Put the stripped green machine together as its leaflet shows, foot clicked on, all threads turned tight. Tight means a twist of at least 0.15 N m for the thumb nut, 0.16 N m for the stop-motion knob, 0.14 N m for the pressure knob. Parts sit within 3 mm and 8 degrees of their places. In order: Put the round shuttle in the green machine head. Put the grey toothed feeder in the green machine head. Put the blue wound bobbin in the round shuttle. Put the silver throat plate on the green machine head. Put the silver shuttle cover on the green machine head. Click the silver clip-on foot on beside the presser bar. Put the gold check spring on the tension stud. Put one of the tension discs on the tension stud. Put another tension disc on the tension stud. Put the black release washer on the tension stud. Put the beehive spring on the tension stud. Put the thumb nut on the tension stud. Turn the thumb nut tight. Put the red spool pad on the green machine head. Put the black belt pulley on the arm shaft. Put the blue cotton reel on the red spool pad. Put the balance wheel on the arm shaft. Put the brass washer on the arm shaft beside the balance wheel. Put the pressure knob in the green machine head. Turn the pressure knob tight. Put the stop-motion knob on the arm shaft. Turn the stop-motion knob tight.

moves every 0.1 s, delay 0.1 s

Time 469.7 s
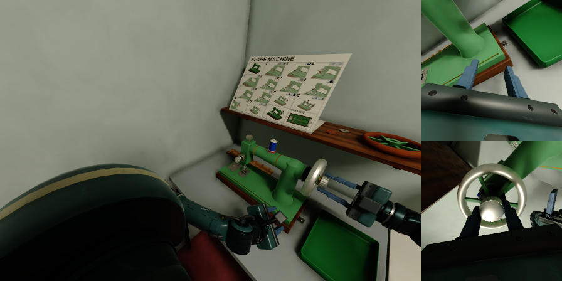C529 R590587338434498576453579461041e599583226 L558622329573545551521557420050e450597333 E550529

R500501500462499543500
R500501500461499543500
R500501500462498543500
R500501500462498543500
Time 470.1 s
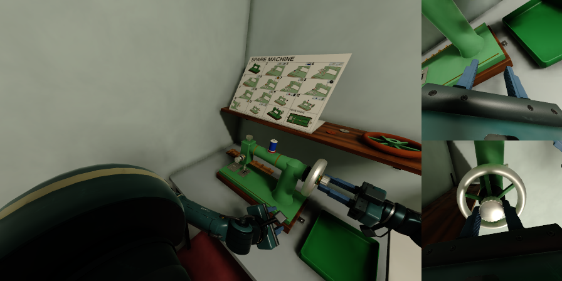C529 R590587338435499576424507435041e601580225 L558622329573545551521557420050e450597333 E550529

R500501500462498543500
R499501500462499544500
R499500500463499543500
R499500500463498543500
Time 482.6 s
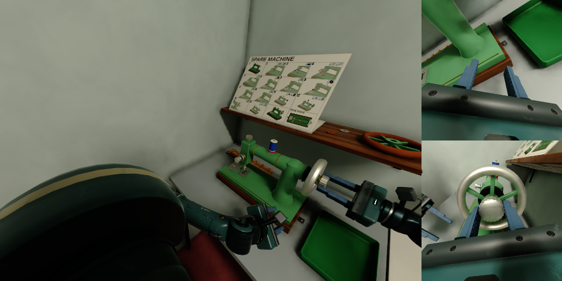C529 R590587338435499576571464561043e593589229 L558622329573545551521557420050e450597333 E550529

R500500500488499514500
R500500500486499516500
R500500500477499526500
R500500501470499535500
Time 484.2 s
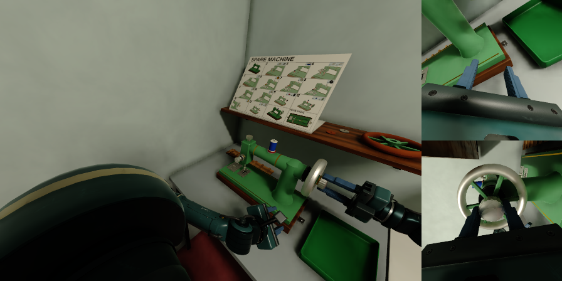C529 R590587338434499575511599511043e598584227 L558622329573545551521557420050e450597333 E550529

R500500501462499543500
R500501501464499541500
R500501501472499532500
R500501501481500521500
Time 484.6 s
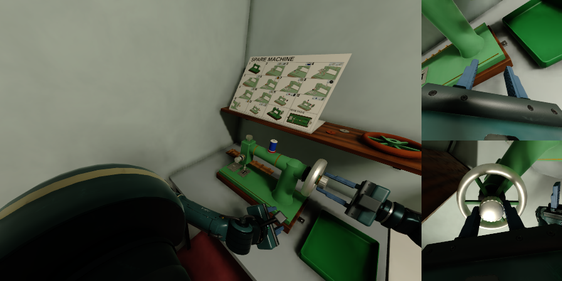C529 R590587338434499575452578460043e599582227 L558622329573545551521557420050e450597333 E550529

R500500500500500500500
hold
hold
hold
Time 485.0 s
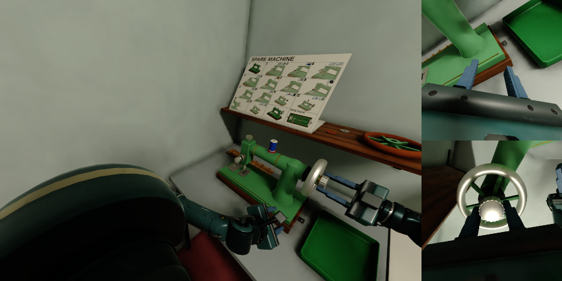C529 R590587338434498575440561449043e600582226 L558622329573545551521557420050e450597333 E550529

hold
hold
R500500500500500500490
hold
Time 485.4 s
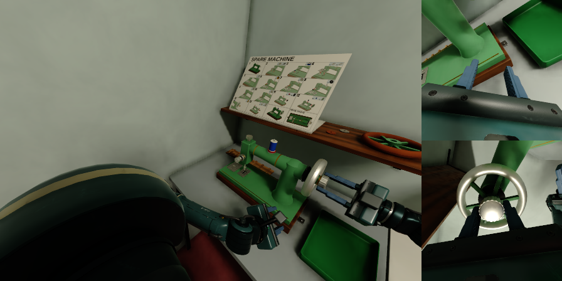C529 R590587338434498575440561449043e600582226 L558622329573545551521557420050e450597333 E550529

R500500500499500501500
R500500500497500503500
R500500500496500505500
R500500500495500506500
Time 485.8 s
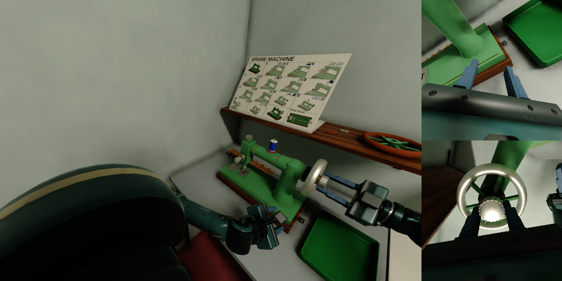C529 R590587338434498575439560448043e600582226 L558622329573545551521557420050e450597333 E550529

R500500500494500506500
R500500500494500507500
R500500500495500506500
hold
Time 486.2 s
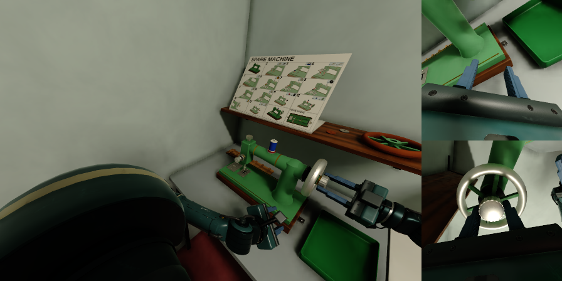C529 R590587338435498576434550444043e600581226 L558622329573545551521557420050e450597333 E550529

hold
R500500500500500500510
R500500500500500500507
hold
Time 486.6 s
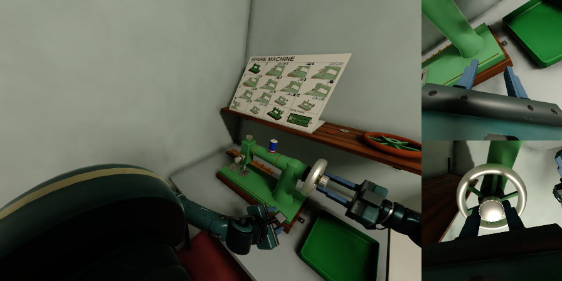C529 R590587338435498576433548443043e600581226 L558622329573545551521557420050e450597333 E550529

hold
hold
hold
R508501491 L502502486496501501500
R516502482500500499500 L503503472491501502500
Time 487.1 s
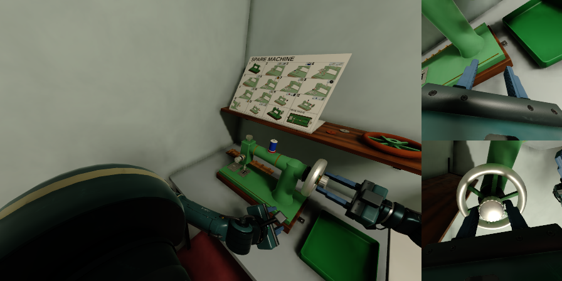C529 R590587338435498576433548443050e600581226 L558622329573545551521557420050e450597333 E550529

R525510474499500494500 L504503462489502502500
R528518472499500488500 L503503460489503502500
R531523471499500484500 L499503465490502502500
R531524471499501484500 L495502474492501502500
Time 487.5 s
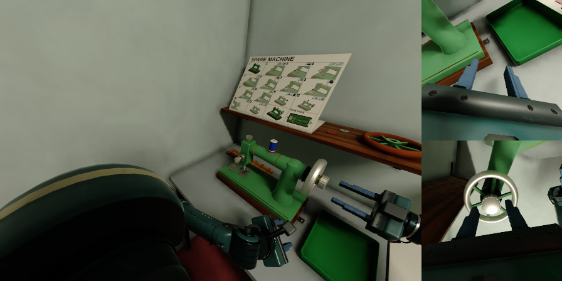C529 R599591329435505576437553443050e605581218 L559623315573554542517545412050e454602329 E550529

R533524470498502484500 L495501485
R532523471497503484500
R534523470497505484500
R533523471496505484500
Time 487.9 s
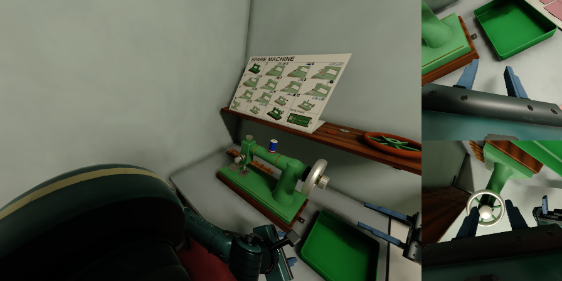C529 R612601316440522577450565443050e609579209 L558624308573558537515539409050e456604327 E550529

R530522473496505486500
R527518477496505489500
R522516481496505491500
R516511486497504493500
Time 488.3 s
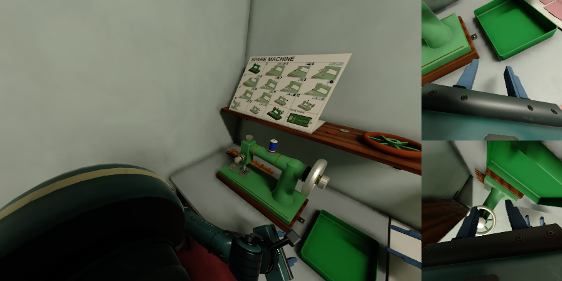C529 R624609306451536579459571443050e612578199 L558624308573558537515539409050e456604327 E550529

R509507492
hold
hold
hold
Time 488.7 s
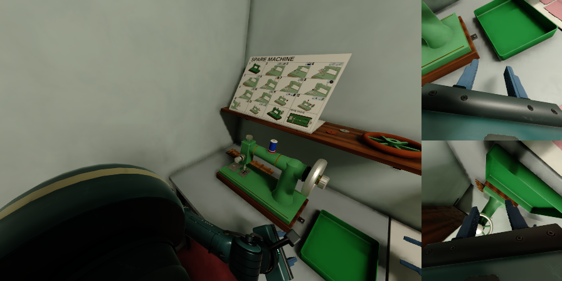C529 R630614301457542580462572442050e612577195 L558624308573558537515539409050e456604327 E550529

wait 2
R500499500
hold
R500499500
hold
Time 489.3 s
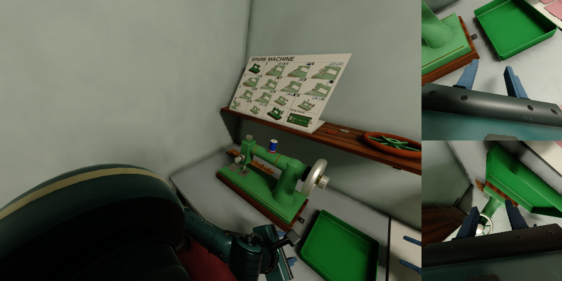C529 R630613301457542580462572442050e612577195 L558624308573558537515539409050e456604327 E550529

hold
hold
hold
hold
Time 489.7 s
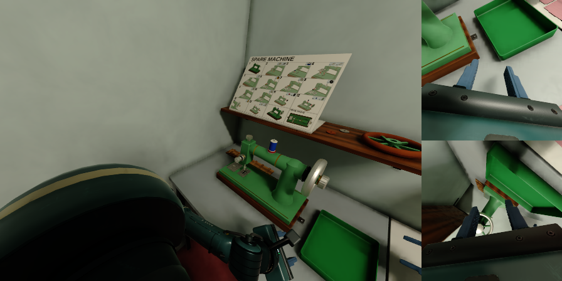C529 R630613301457542580462572442050e612577195 L558624308573558537515539409050e456604327 E550529

hold
hold
hold
hold
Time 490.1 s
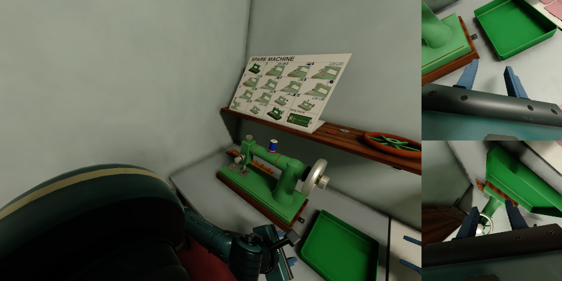C529 R630613301457542580462572442050e612577195 L558624308573558537515539409050e456604327 E550529

done
